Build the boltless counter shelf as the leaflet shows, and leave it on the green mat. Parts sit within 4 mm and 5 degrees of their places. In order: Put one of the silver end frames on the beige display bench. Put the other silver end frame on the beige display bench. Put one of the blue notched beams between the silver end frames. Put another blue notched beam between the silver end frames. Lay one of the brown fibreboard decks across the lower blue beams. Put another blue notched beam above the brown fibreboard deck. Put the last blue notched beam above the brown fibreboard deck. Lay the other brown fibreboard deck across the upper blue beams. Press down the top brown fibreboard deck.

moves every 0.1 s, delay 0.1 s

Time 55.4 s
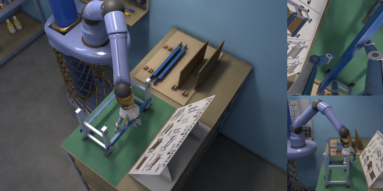C556 R488795410515598489421518559097t500493645i571538646m428539646e468692485

Rt500500501i498501501
Rt500499501i499501500m503500501
R500498500
R497490502
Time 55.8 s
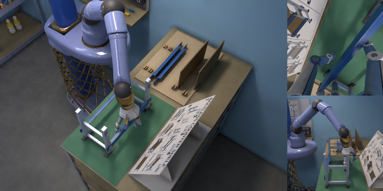C556 R487795410515598489421518559093t500493646i569538647m431539647e468692485

R495481504500499500500
R496476505500492501500t500499501i500501500
R500474505501483502500m500501500
R505469508502474502500
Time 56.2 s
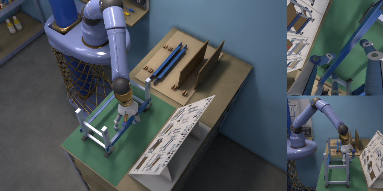C556 R486789411515598490418518555093t500492646i568538647m432538647e466688488

R511463513502468503500
R517455518501466503500
R521451522501466504500
R524449525501467504500
